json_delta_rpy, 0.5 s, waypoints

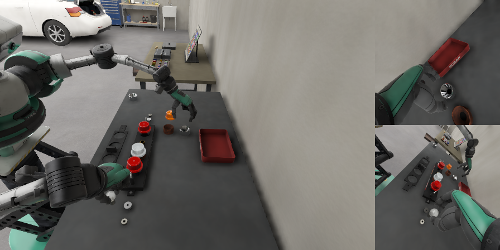R 515 -302 141, 1 0 -100, 16 99 0, 16, tips 17 32 124, 24 65 125, 7 61 124, -10 43 56, -22 42 51. L 709 148 99, -1 1 -100, -98 21 1, 63, tips 15 -8 124, 24 -86 125, 7 -86 125, -10 -40 66, -22 -39 60. Base. Camera 690 -605 596, 5 81 -58, 100 -2 5

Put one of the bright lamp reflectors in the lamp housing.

{"right": {"position": {"x": -0.6, "y": -0.7, "z": 0.0}, "grip": 0.01, "thumb": {"thumb_x": 2.1, "thumb_y": 21.0, "thumb_z": -8.0}, "index": {"index_x": -2.9, "index_y": -15.5, "index_z": -4.8}, "middle": {"middle_x": 0.1, "middle_y": -4.0, "middle_z": -2.0}, "ring": {"ring_x": -0.2, "ring_y": 0.3, "ring_z": -0.2}, "little": {"little_x": 0.4, "little_y": 0.0, "little_z": 0.0}}, "left": {"position": {"x": 14.2, "y": 7.7, "z": -26.0}, "rotation": {"roll": 0.0, "pitch": -0.5, "yaw": -2.5}, "thumb": {"thumb_x": 0.1, "thumb_y": 0.0, "thumb_z": 0.0}, "index": {"index_x": 0.0, "index_y": -0.2, "index_z": 0.0}, "middle": {"middle_x": 0.0, "middle_y": -0.2, "middle_z": 0.0}, "ring": {"ring_x": 0.8, "ring_y": -0.1, "ring_z": -0.4}, "little": {"little_x": 0.5, "little_y": 0.5, "little_z": 0.2}}, "base": {"forward": 0.1, "left": 0.7, "turn_left": 0.0}}
